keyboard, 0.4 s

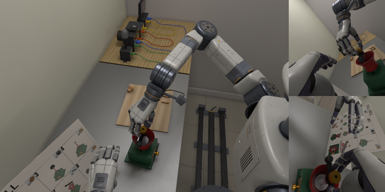R -5 648 449, 0 100 0, -74 0 -67, 38, tips 15 20 124, 23 73 125, 6 73 125, -10 40 66, -22 39 59. L -97 631 291, 3 82 57, -5 57 -82, 96, tips 15 12 123, 21 -106 124, 4 -106 125, -13 -107 122, -28 -104 102. Base. Camera 835, 0 72 69, 100 0 0

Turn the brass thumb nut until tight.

R> a1 q41 x1
